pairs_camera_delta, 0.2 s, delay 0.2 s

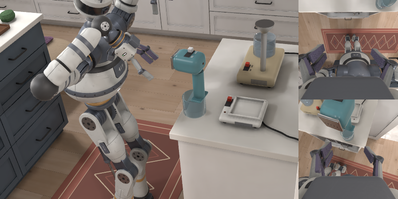R 6 -112 1558, 70 56 45, -9 69 -72, 90. L 50 -361 1733, 12 80 58, -39 58 -72, 120. Camera 1944, -12 -80 -58

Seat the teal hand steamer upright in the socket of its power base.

R: position x=+25 y=+38 z=+10 rotation rx=-2.1 ry=+4.7 rz=-17.4 | L: position x=-1 y=+0 z=+0 rotation rx=+0.0 ry=+0.0 rz=+0.0
